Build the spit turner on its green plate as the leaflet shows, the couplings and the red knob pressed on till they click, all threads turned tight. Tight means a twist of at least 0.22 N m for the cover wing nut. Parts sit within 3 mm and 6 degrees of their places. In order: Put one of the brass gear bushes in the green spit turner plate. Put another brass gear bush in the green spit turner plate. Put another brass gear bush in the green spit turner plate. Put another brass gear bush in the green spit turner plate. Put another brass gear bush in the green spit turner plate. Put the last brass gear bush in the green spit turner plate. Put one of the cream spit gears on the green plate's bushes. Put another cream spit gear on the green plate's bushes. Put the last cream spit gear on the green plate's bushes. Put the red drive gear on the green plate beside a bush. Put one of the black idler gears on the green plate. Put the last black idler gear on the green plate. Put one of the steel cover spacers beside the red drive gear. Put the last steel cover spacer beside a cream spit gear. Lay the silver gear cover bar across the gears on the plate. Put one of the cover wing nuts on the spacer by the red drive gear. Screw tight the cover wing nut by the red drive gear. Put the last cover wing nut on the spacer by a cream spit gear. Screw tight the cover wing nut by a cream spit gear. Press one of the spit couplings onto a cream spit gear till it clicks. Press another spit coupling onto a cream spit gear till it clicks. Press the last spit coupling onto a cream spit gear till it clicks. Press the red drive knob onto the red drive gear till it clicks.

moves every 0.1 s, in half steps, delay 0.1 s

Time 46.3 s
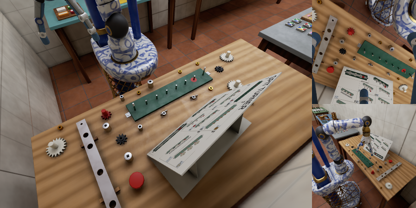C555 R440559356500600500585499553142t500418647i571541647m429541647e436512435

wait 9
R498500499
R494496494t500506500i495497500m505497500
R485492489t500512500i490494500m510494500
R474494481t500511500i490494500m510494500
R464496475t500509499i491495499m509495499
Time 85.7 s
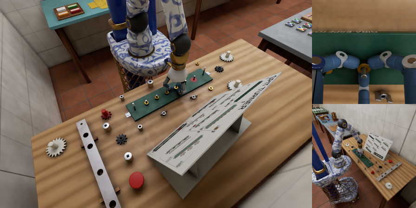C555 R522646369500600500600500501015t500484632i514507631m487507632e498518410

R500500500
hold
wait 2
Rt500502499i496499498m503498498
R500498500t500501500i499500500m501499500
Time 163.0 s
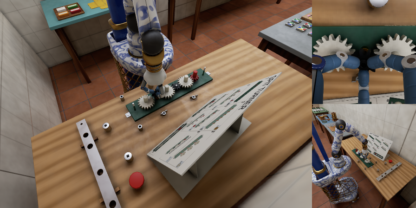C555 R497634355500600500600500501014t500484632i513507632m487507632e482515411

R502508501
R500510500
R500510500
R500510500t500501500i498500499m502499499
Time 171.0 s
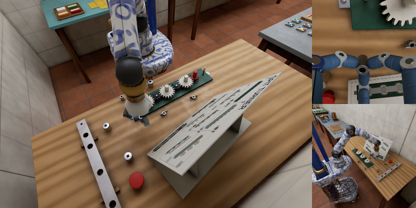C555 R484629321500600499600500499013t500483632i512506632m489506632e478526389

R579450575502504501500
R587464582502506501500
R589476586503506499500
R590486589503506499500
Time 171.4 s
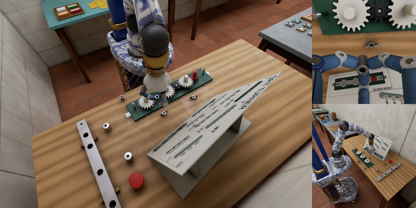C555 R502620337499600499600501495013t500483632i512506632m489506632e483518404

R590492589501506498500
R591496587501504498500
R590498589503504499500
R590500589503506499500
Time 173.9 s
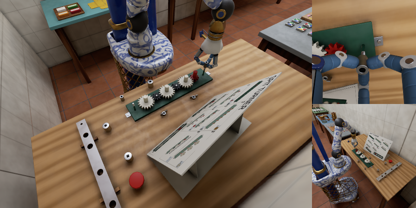C555 R559629391500600500599500484013t500483632i512506632m489506632e501517417

R500512500
R500510500
R499510502
R499510502
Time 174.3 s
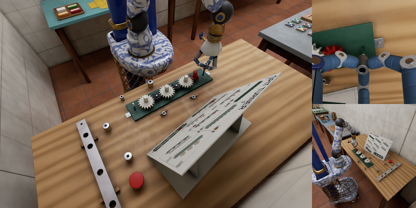C555 R560632391500600500599500484013t500483632i512506632m489506632e502517416

R500510500
R500510500
R498512499
R498512499
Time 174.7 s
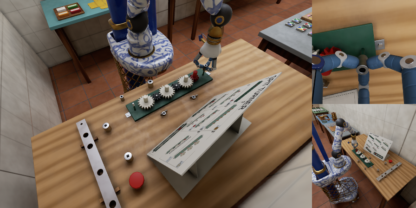C555 R560634391500600500599500484013t500483632i512506632m489506632e503518415

R500510500
R500510500
R500510500
R500510500
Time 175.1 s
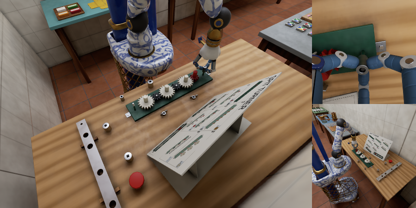C555 R560636391500600500599500484013t500483632i512506632m489506632e505519414

R500510500
R500510500
R500512500
R500512500
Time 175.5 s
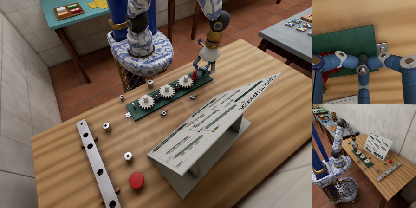C555 R560639391500600500599500484013t500483632i512506632m489506632e506520413

R500510500
R500510500
R500510500
R499510502
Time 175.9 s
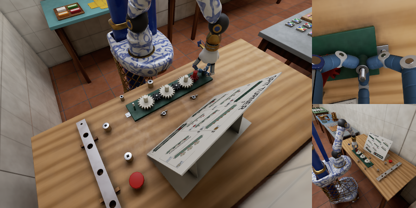C555 R560642391500600500599500484013t500483632i512506632m489506632e507520412

R497510501t500504498m503497498
hold
R500502500
R500500500
hold
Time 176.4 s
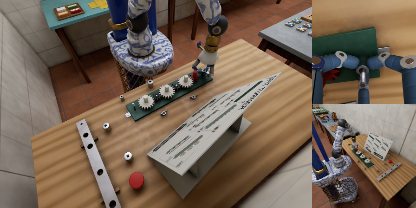C555 R560643391500600500599500484012t500483632i512506632m489506632e508521412

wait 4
Rt500502499i498498499m502498499
R500498500t500501500i499500500m501500500
Rt500499500i501500500m499500500
Rt500498500i501501500m499501500
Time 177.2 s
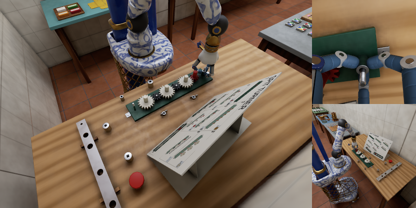C555 R560643391500600500599500484015t500482632i513507633m488506633e508521412

Rt500498499i502501499m498501499
R500496500t500497500i502501500m497501500
R500482500t500493500i508504500m492505500
R497464498t500491501i510506500m490506500
R487448495t500494500
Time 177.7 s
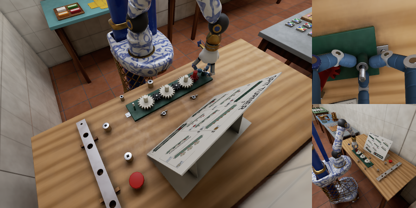C555 R559640391500600500599500484026t500477632i517509632m483509632e507520412

R469440489t500498500i505503500m495503500
R437446477502504501500
R408460468501506503500
R393474461499504502500
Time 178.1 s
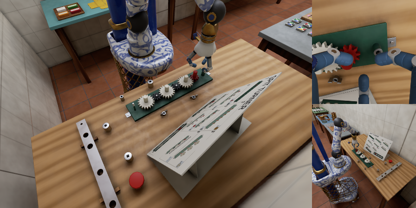C555 R549629387500600500598500482038t500473632i524513632m477513632e497515418

R387486460499504502500
R385494459499506502500
R383498458499506502500
R385500459501506503500
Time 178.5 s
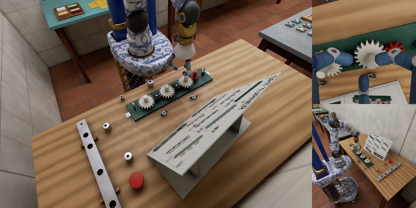C555 R525626379501600500598499478038t500473632i524513632m476513632e486511426

R383500458501506503500
R383500458499506502500
R382500460499506502500
R381502459499506502500
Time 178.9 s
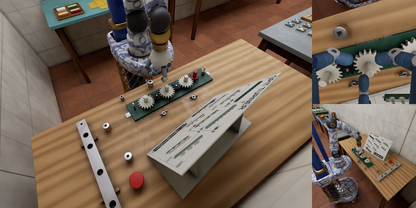C555 R500626371501600500597499474038t500473632i524513632m476513632e480511430

R382504457499506502500
R382508460500506504500
R384514461500506504500
R391522460
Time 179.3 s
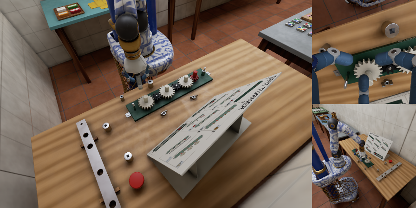C555 R475627363501600500595499470038t500473632i524513632m476513632e477511426

R403530465499504502500
R424542475
R450548483
R475540490498502503500
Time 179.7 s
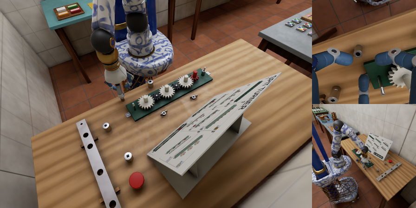C555 R457634357501600500595499468038t500473632i524513632m476513632e474514414

R492530498
R500516500
hold
R500500500500500500500
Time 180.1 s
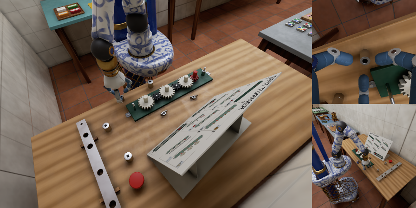C555 R455639357500600500594500467038t500473632i524513632m476513632e473516408

hold
R500500500t500503500i498499500m502499500
R503508499t500506500i496498500m504498500
R503518499m504498500
R502522501i496498500m504498500
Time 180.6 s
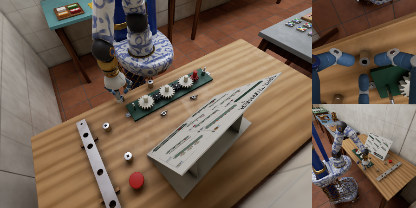C555 R455641357500600500594500467032t500477632i522512632m479512632e472516407

R501522503t500502500i496498500m504498500
R500516500t500502500i496498500m504498500
R500510500t500503500i496498500m504498500
Rt500503500i496498500m504498500
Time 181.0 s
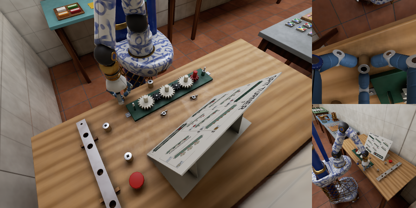C555 R455645357500600500594500467024t500480632i517510632m483510633e472518404

R500502500t500503500i496498500m504498500
Rt500504500i496498500m504498500
Rt500504500i496497500m504497500
Rt500504500i500499500m500499500
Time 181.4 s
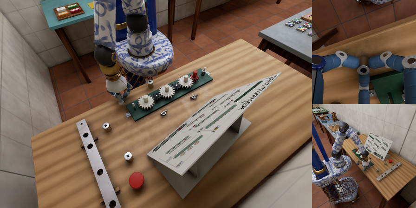C555 R455645357500600500594500467015t500484632i513508633m487508633e472518403

R500496500500498500500t500500499i498499498m502499498
R500486500t500502498i495497496m505497496
R500472500500494500500t500502497i494497496m506497495
R501452498500480500500t500504498m506497497
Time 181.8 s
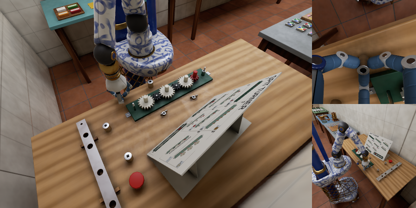C555 R455643357500600500595500468014t500484632i512507632m488507632e472518404

R506432494500466500500
R516420484500450500500
R528418472500436500500
R545440454502430501500
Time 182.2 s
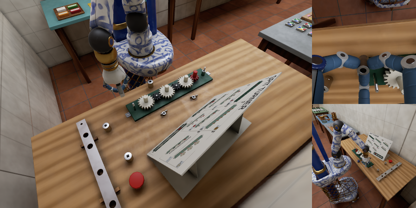C555 R458628354500600499600500498013t500485632i512507632m488507632e473514414

R559468442502434501500
R559496442501444498500
R549510452499456497500
R531520470498472499500
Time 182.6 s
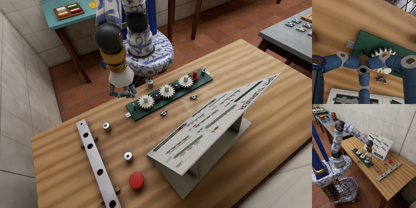C555 R469623343500600500591500542013t500485632i512507632m488507632e475515411

R515522486500486500500
R505514496
R501504498498500499500
hold
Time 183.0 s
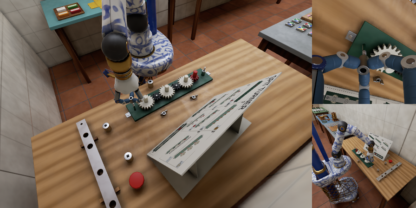C555 R472626340500600501586500551013t500485632i512507632m488507632e475517405

hold
hold
R502502501497500501500
R503504502495500501500
R503508502
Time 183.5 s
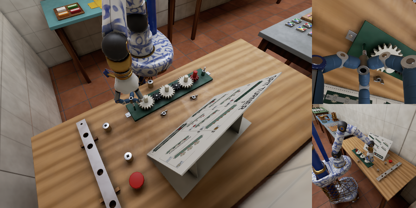C555 R472627340500600499586501551013t500485632i512507632m488507632e475517406

R502510501497500501500
R500510500i495498498m505496497
R499510502
R500510500
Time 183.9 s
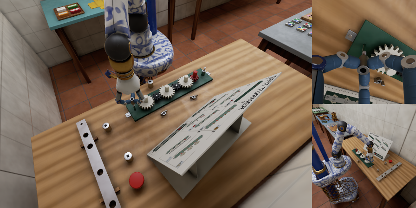C555 R472629340499600497586502551013t500485632i512507632m488507632e476517406

R500512500
R500512500
R500510500
R500510500
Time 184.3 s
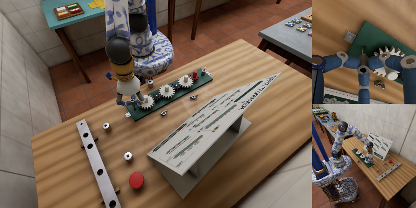C555 R472631340499600497586502551013t500485632i512507632m488507633e476517404

R500510500
R500510500
R500510500
R500510500
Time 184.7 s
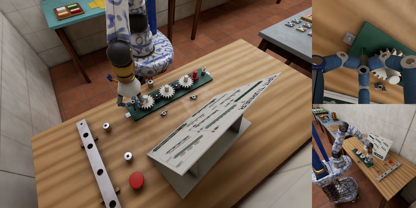C555 R472633340499600497586502551013t500485632i512507632m488507633e476518403

R500512500
R500510500
R500510500
R500510500
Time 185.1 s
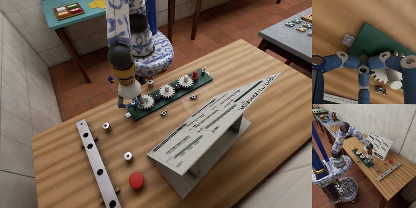C555 R472636340499600497586502551013t500485632i512507632m488507633e476519402

R500512500
R500512500
R500510500
R500510500
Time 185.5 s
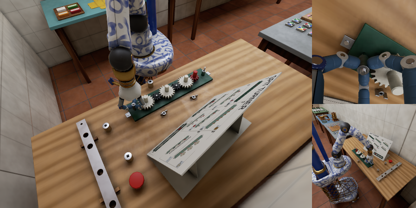C555 R472638340499600497586502551013t500485632i512507632m488507633e475519400

R500510500
R500510500
R500512500
R500512500
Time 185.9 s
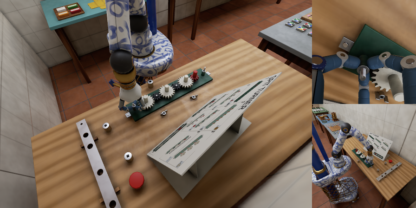C555 R472641340499600497586502551013t500485632i512507632m488507633e475520398

R500510500
Rt500504497i496497497
hold
R500500500
